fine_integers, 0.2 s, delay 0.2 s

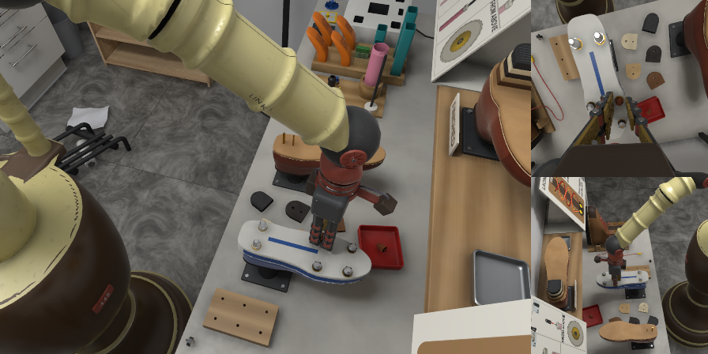R 603 252 190, 0 0 -100, 6 100 0, 24. Camera 634 -109 854, -23 54 -81, 92 39 -1
60266,25212,19032,1002,31354,33,2417

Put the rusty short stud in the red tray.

60199,25175,19046,14656,27743,-29,2421
